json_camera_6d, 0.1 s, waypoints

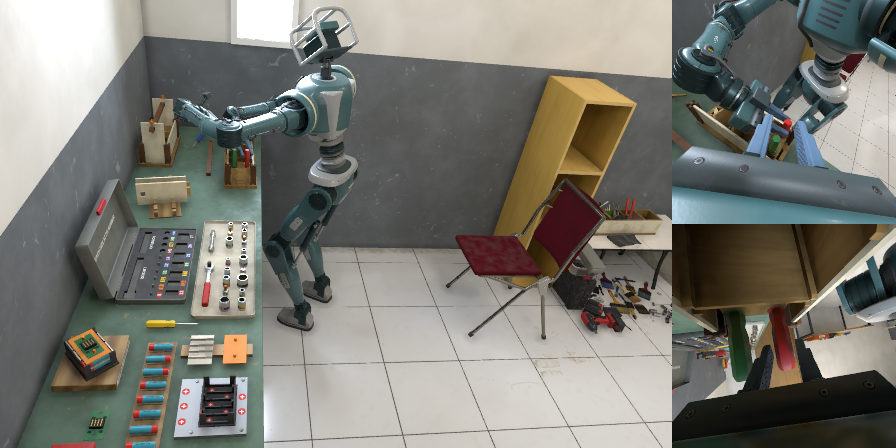R -386 -303 2160, 38 87 -31, 85 -20 49, 31. L -447 -398 2057, 65 21 73, 56 52 -65, 31. Base. Camera 1143, 11 -82 -56
{"right": {"position": [-0.386, -0.303, 2.160], "rotation": [-0.361, 0.448, 0.818, 0.850, -0.203, 0.486], "gripper": 0.031}, "left": {"position": [-0.447, -0.398, 2.057], "rotation": [0.509, -0.831, -0.222, 0.559, 0.516, -0.650], "gripper": 0.031}, "base": [0.000, 0.000, 0.000]}

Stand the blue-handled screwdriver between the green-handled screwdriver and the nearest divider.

{"right": {"position": [-0.391, -0.331, 2.157], "rotation": [-0.356, 0.444, 0.822, 0.851, -0.209, 0.482], "gripper": 0.031}, "left": {"position": [-0.447, -0.399, 2.057], "rotation": [0.510, -0.833, -0.214, 0.558, 0.510, -0.654], "gripper": 0.032}, "base": [0.000, 0.000, 0.000]}
